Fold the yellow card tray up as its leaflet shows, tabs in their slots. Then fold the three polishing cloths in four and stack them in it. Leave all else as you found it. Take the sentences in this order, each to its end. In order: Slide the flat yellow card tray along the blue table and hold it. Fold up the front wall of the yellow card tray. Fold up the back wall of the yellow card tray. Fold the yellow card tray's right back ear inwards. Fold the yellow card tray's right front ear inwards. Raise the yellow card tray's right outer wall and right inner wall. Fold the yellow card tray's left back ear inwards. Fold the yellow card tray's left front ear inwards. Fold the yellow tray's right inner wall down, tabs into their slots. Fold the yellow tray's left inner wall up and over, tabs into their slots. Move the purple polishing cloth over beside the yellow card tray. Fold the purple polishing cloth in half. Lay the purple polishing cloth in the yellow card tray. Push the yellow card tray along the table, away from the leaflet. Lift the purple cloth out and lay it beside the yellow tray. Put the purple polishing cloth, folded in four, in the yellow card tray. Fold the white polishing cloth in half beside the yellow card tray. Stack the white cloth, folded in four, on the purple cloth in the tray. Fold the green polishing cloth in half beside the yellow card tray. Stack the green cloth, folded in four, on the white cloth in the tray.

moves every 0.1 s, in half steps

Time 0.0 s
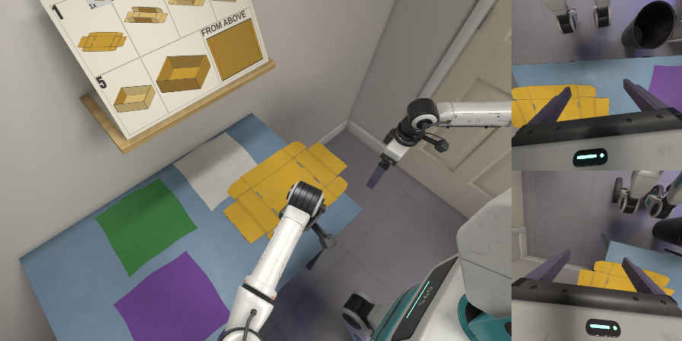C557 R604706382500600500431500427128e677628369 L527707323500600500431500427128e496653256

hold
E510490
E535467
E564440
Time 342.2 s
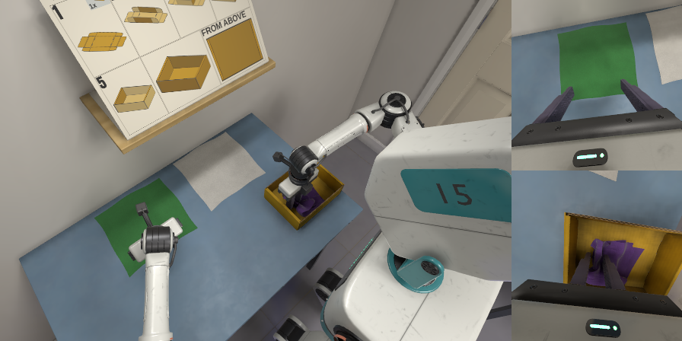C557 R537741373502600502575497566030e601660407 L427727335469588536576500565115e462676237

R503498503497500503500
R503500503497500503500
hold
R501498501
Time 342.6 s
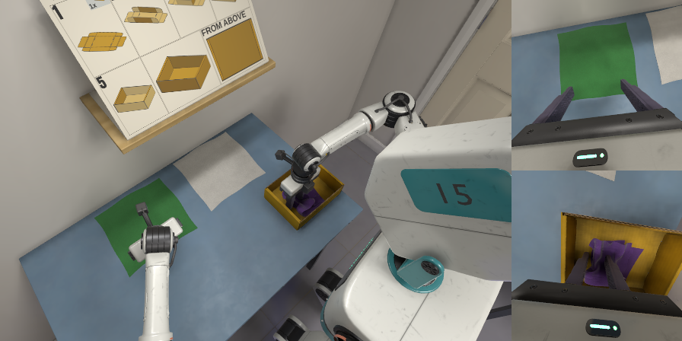C557 R538741373500600500575500566040e603661407 L427727335469588536576500565115e462676237

R500492500
R500486500
R501478501
R503470503
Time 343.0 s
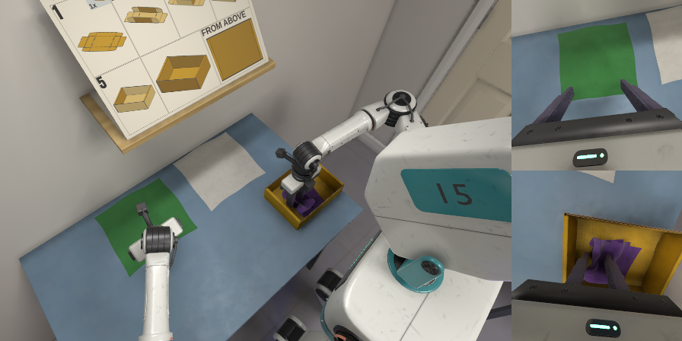C557 R538738374500600500575500566040e604659407 L427727335469588536576500565115e462676237

R503466503
R504464501
R506464506
R507466507e511478500
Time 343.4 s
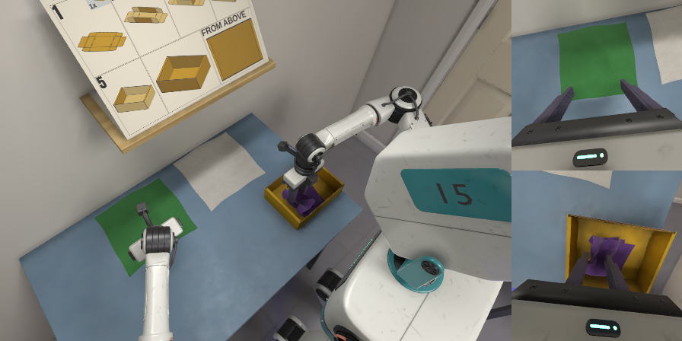C557 R539730374500600500575500566040e606656407 L427727335469588536576500565115e462676237

R509464508
R510466507
R507468507
R506472506
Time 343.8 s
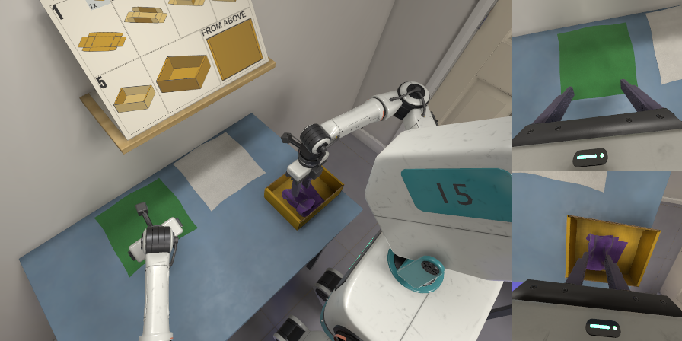C557 R541722376500600500575500566040e608652407 L427727335469588536576500565115e462676237

R504478504
R504484504
R503492503
hold
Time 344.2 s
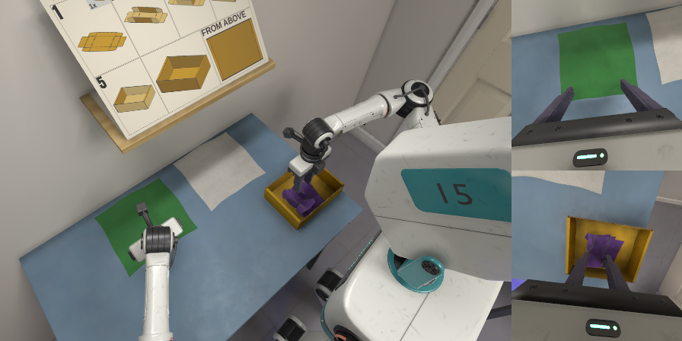C557 R541719377500600500575500566040e610650407 L427727335469588536576500565115e462676237

hold
R508506500500500500492
R520514500
R528520499499500501500
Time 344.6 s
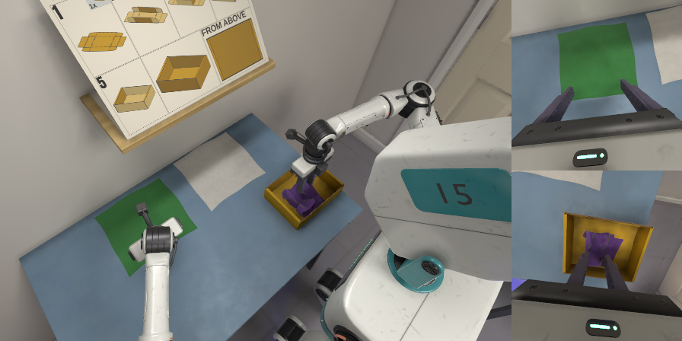C557 R544721377500600500575500566031e612651408 L427727335469588536576500565115e462676237

R533522501
R537524502499500501492
R538526501
R537530499499500501492
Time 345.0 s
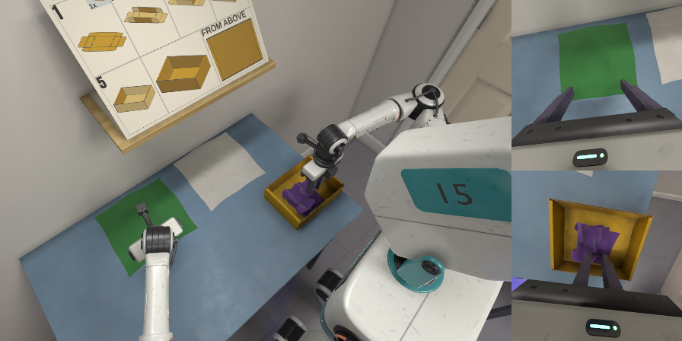C557 R552726377499600499575502566016e620654409 L427727335469588536576500565115e462676237

R534532499499500501500
R525536500499500501493
R517538500
R510540501500500500497
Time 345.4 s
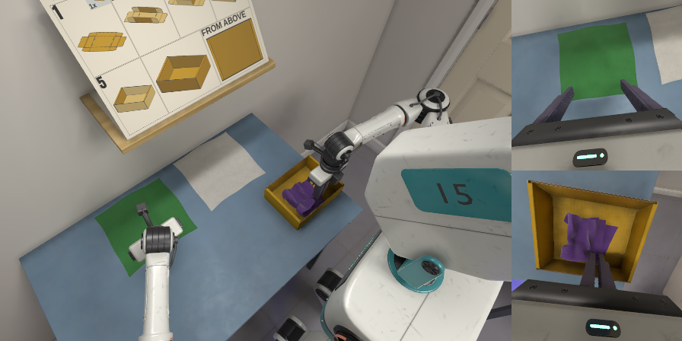C557 R557734377498600498575503566000e626659409 L427727335469588536576500565115e462676237

R504536501
R503532500
R500526500e494502500
R500514500e497500500
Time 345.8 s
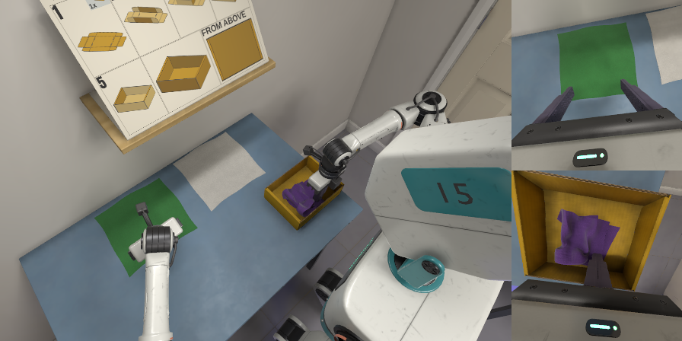C557 R558741377498600498575503566000e626661409 L427727335469588536576500565115e462676237

hold
hold
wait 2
R500502500
R500506500
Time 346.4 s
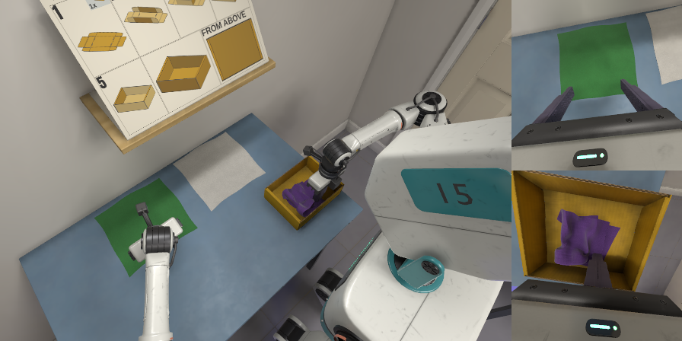C557 R558741377498600498575503566000e626661409 L427727335469588536576500565115e462676237

R500506500
R500506500
hold
hold
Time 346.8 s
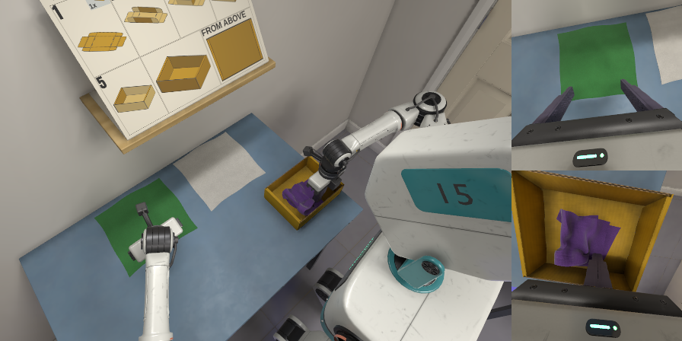C557 R558742377498600498575503566000e626662409 L427727335469588536576500565115e462676237

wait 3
R497504497500500500510
R493502493500500500518
R491502492
R491504492500500500527
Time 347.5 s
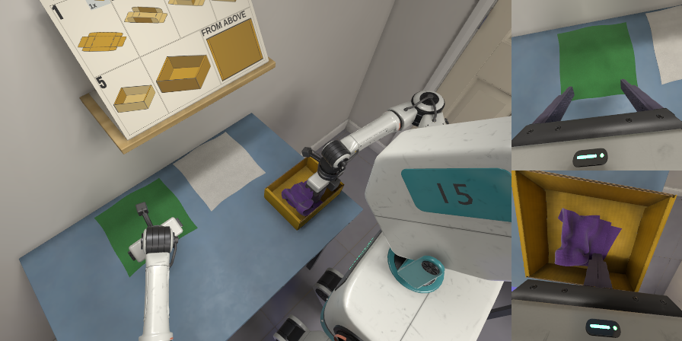C557 R556742376498600499575503566002e625662409 L427727335469588536576500565115e462676237

R491502492
R491502492500500500512
R493502493
R493502493500500500510
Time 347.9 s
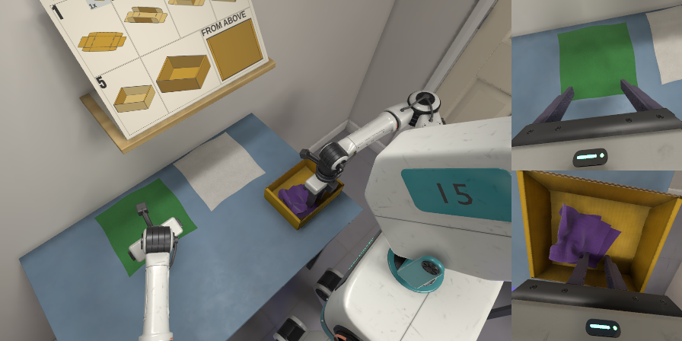C557 R555742374498600499575503566036e622662409 L427727335469588536576500565115e462676237

R493502493
R491500492500500500509
R491500492
R491502494500500500509
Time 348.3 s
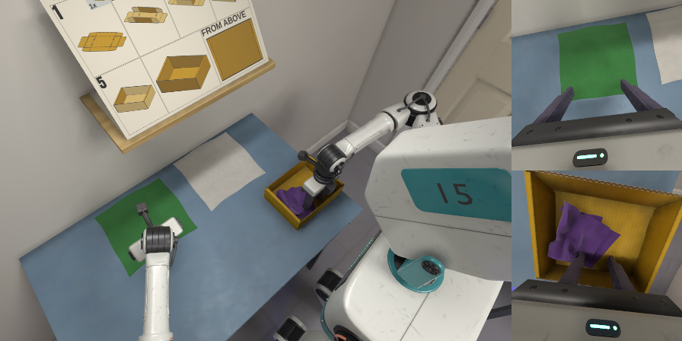C557 R553742373498600499575503566054e619662409 L427727335469588536576500565115e462676237

R491502494
R493500493500500500509
R491500492
R491500492500500500510
